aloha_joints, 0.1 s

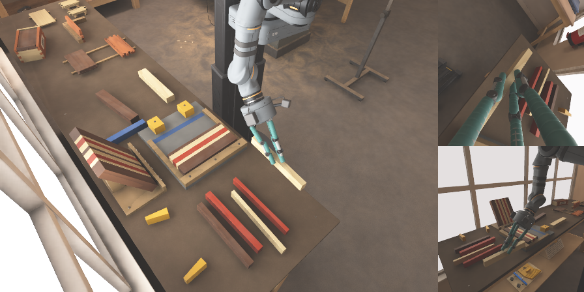R joints -7 77 59 117 -67 -50 109, 528 -260 97, 69 6 -72, 72 7 69, 25. Torso joints 926. Base. Camera 916 -710 863, -54 32 -78, 51 86 0
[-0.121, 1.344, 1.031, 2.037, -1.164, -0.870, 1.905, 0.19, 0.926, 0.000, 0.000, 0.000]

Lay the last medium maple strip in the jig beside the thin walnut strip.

[-0.156, 1.460, 0.938, 2.131, -1.102, -0.871, 1.914, 0.16, 0.927, 0.000, 0.000, 0.000]
